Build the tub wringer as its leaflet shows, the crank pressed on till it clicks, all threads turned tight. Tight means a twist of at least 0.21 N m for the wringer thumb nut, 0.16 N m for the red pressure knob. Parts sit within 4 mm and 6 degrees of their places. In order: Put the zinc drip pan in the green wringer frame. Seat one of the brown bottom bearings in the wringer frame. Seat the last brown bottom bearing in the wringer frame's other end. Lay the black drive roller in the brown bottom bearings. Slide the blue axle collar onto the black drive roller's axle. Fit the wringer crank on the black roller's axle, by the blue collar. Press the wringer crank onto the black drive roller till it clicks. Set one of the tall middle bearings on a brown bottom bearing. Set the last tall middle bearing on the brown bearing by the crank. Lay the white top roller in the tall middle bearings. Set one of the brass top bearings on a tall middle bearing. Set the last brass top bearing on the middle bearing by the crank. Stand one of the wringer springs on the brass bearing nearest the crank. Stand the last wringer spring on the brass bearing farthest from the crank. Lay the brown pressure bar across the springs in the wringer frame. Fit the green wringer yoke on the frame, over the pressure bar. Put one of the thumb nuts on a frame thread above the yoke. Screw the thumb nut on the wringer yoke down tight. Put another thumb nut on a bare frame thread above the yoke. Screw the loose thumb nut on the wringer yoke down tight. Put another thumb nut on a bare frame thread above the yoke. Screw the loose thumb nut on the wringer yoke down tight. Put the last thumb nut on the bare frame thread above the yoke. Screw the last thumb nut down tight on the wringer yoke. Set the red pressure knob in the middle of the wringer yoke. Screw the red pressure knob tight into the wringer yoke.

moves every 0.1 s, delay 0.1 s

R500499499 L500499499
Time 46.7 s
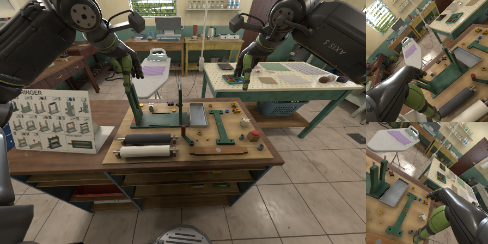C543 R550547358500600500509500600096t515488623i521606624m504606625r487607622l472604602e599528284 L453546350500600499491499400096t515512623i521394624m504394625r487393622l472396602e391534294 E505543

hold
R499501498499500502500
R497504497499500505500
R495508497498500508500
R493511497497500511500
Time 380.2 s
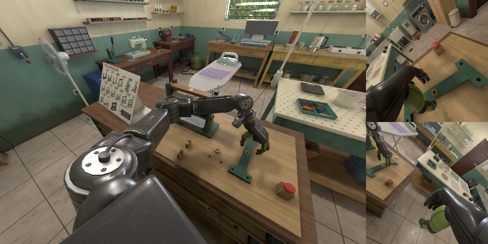C543 R612545221499600499554501584034t515522625i521572625m504571625r488572621l473574609e596540139 L573616332499600500418499558054t515488625i523419626m507419625r490460566l478461560e481572345 E548542

L499522500
L498516500
L498506500
hold
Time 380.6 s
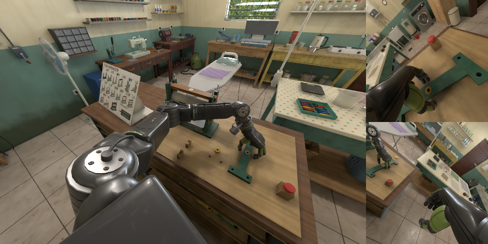C543 R612545221499600499554501584034t515522625i521572625m504571625r488572621l473574609e596540139 L573625331499600499418499558054t515488625i523419626m507419625r490460566l478461560e481576344 E548542

Lt500498500i500501500m500501500
Lt500487500i500512500m500512500
hold
Lt500488500i500513500m500512500
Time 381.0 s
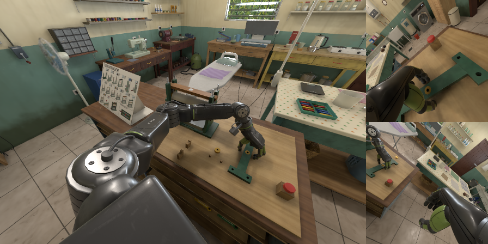C543 R612545221499600499554501584034t515522625i521572625m504571625r488572621l473574609e596540139 L573625331499600500418499558049t515486625i523421626m507422625r490460566l478461560e481576344 E548542

Lt500488500i500512500m500512500
Lt500499499i500502499m500501499
L498501501t501484495i499508497m499506497r500500498l501500498
Lt503469489i498514495m499512494r500500497
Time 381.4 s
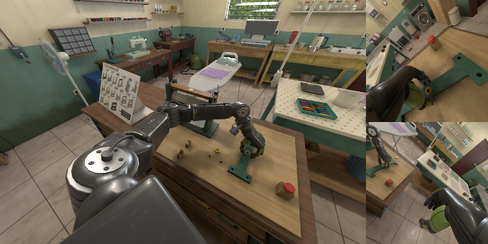C543 R612545221499600499554501584034t515522625i521572625m504571625r488572621l473574609e596540139 L573624331499600500418499558032t515479626i524431627m507431626r490460566l478461560e481576344 E548542

Lt504461485i498519494m499517493l501500497
Lt504463486r500500497
Lt504463485i497521493m499519492r500500497l501500497
Lr500500497
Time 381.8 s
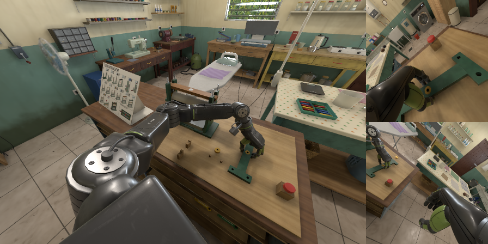C543 R612545221499600499554501584034t515522625i521572625m504571625r488572621l473574609e596540139 L573625331499600499418499558030t515476624i524431625m506431625r490460563l479461557e481576344 E548542

Lr500500497l500500498
Lr500499497l500500498
L499498500
L499495500r500499498l500499498
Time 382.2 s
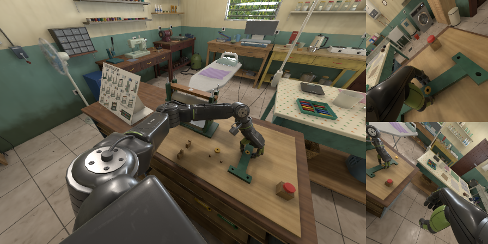C543 R612545221499600499554501584034t515522625i521572625m504571625r488572621l473574609e596540139 L573625331499600499419499558030t515476624i523431625m506431625r490460559l479460554e481576344 E548542

L499492501
L499490501e500493502
L499487500r500499499l500499499
L499485499
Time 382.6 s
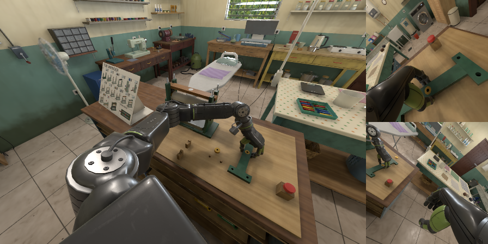C543 R612545221499600499554501584034t515522625i521572625m504571625r488572621l473574609e596540139 L572624331498600500418499558030t515476624i523431625m506431625r490459557l479460552e480575344 E548542

L499487499
L500487499r499499499l500499499
hold
hold
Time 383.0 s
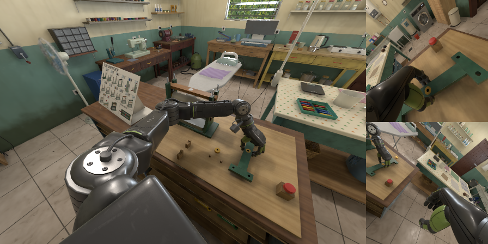C543 R612545221499600499554501584034t515522625i521572625m504571625r488572621l473574609e596540139 L572621331499600500418499558030t515476624i523431625m506431625r490458557l478458551e480574344 E548542

hold
hold
hold
L498495499
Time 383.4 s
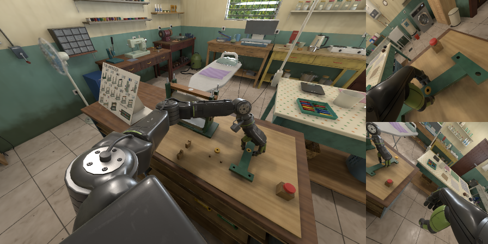C543 R612545221499600499554501584034t515522625i521572625m504571625r488572621l473574609e596540139 L572620331499600500418499558030t515476624i523431625m506431625r490458556l478458551e480573344 E548542

hold
hold
L498493500
L496485505500499500500
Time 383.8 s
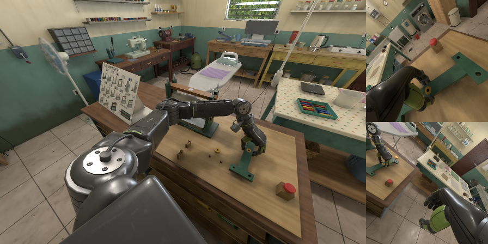C543 R612545221499600499554501584034t515522625i521572625m504571625r488572621l473574609e596540139 L572620331499600500418499558030t515476624i523431625m506431625r490458556l478458551e480574344 E548542

L495474511500497500500
L493464517500495499500
L490458522500493499500
L489456524500492500500
